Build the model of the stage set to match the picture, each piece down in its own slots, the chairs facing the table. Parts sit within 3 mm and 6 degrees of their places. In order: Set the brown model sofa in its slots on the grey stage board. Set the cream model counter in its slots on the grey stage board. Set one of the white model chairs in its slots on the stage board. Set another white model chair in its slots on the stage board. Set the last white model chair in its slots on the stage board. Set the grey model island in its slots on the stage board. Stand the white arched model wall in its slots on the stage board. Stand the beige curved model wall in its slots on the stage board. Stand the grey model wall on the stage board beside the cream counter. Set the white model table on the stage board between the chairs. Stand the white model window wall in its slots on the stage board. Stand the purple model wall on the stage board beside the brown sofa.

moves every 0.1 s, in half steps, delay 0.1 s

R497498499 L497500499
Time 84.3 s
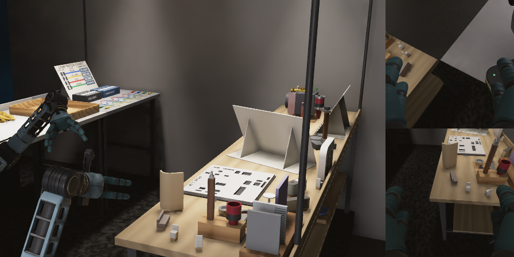C515 R443627569531540587595498468112t519434631i519566631m481566631r481434631e401673497 L387626681534551421407528477112t519566631i519434631m481434631r481566631e316654716

R497496499 L497498499
R497492499e500492500 L497492499e502492499
R497484499e500484500 L497482499e502484499
R497472499e501474502 L497472499e502474499
R497462499e501464502 L497462499e500464500
R498452501e501454502 L498454501e500454500
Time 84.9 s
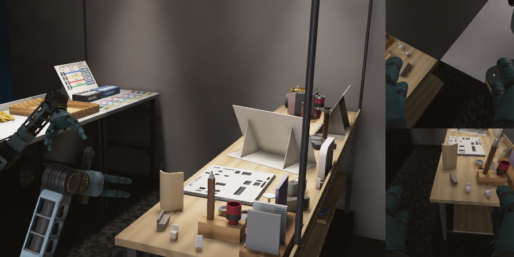C515 R443625569531540587595498468112t519434631i519566631m481566631r481434631e401671497 L387624681534551421407528477112t519566631i519434631m481434631r481566631e316652716

R498444501e500444500 L498444501e502444499
R498434501e498434496 L498436501e504438498
R497428499e497426495 L497428499e507434496
R497432499e498430496 L497432499e505436497
R497436499e499436498 L497436499e504440498
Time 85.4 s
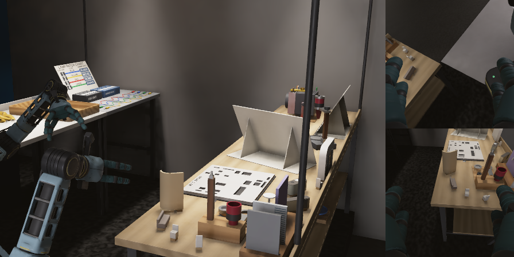C515 R443615569531540587595498468112t519434631i519566631m481566631r481434631e401660497 L387614681534551421407528477112t519566631i519434631m481434631r481566631e316641716

R497438499e499438498 L497438499e502440499
R497440499e500442500 L497440499e502442499
R497440499e499442498 L497440499e502442499
R497442499e500444500 L497442499e502444499
R497444499e500446500 L497444499e502446499
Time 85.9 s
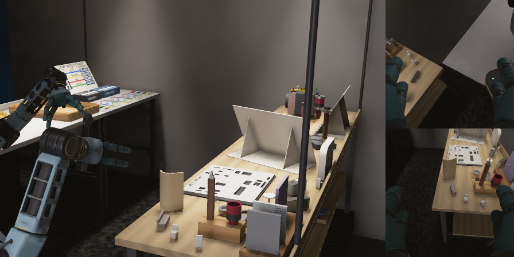C515 R443603569531540587595498468112t519434631i519566631m481566631r481434631e400648496 L387602681534551421407528477112t519566631i519434631m481434631r481566631e317630716

R497448499e501450502 L497448499e500448500
R497448499e501450502 L497450499e500450500
R498448501e500448500 L497448499e500448500
R498446501e500446500 L497446499e502446499
R497448499e500448500 L497448499e502448499
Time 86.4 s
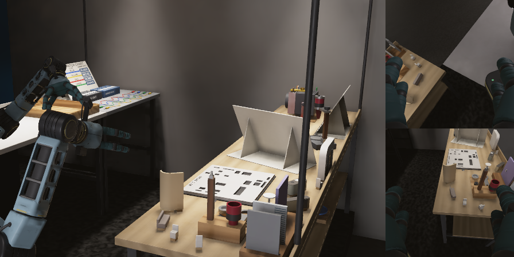C515 R443593569531540587595498468112t519434631i519566631m481566631r481434631e401638496 L387592681534551421407528477112t519566631i519434631m481434631r481566631e317620716

R497450499e500452500 L498450501e502452499
R497450499e500450500 L498450501e502452499
R497450499e500452500 L498450501e502452499
R497452499e500452500 L497452499e500452500
R497450499e500450500 L497450499e502452499
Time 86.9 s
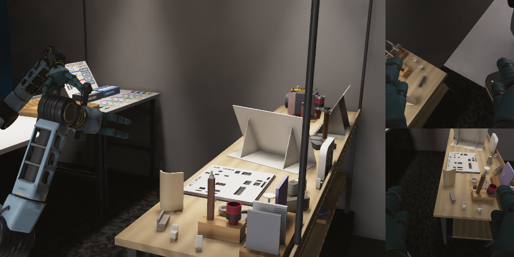C515 R443583569531540587595498468112t519434631i519566631m481566631r481434631e401629496 L387582681534551421407528477112t519566631i519434631m481434631r481566631e317610716

R497452499e500452500 L497452499e500452500
R496448500e500450500 L497448499e502452499
R496448500e500448500 L497448499e502450499
R496450500e500450500 L496450500e500450500
R497450499e500450500 L496450500e502452499
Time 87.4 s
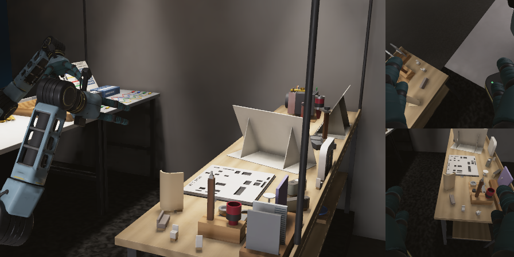C515 R443574569531540587595498468112t519434631i519566631m481566631r481434631e400619496 L387573681534551421407528477112t519566631i519434631m481434631r481566631e317601716

R497452499e501454502 L496454500e500454500
R497452499e501454502 L497452499e502452499
R497452499e500452500 L497452499e502452499
R497454499e500456500 L497454499e502454499
R497454499e500454500 L497456499e502456499
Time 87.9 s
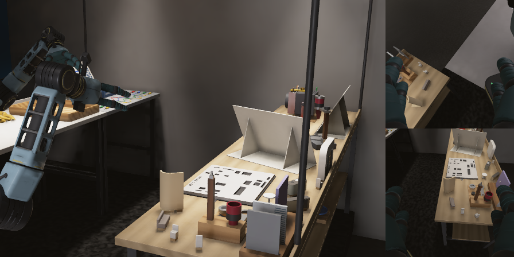C515 R443565569531540587595498468112t519434631i519566631m481566631r481434631e401610496 L387564681534551421407528477112t519566631i519434631m481434631r481566631e317592716

R497456499e500456500 L497456499e503458501
R497452499e500452500 L497452499e503452501
R497448499e500448500 L497448499e503448501
R496444500e500446500 L497444499e502444499
R496446500e500448500 L497446499e500446500
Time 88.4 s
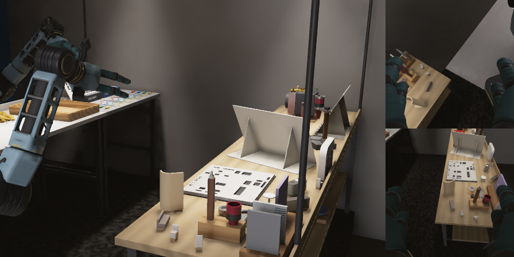C515 R443556569531540587595498468112t519434631i519566631m481566631r481434631e400601496 L387555681534551421407528477112t519566631i519434631m481434631r481566631e317583716

R496446500e500446500 L497446499e500446500
R497448499e501450502 L496448500e500448500
R497452499e502454504 L496454500e498452501
R497462499e503464505 L496462500e496458502
R497472499e502474504 L497472499e497468504
